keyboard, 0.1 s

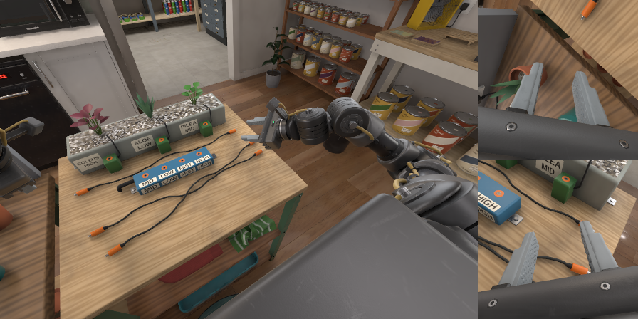R 29 416 496, -75 46 48, 31 -39 87, 48. L -479 358 257, -42 86 28, 68 50 -53, 35. Base. Camera 530, 0 75 67, 100 0 0

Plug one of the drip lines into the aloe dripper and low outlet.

R> a9 r1 s2 q1 l4 L> d1 f2 w4 k2 e1 j1
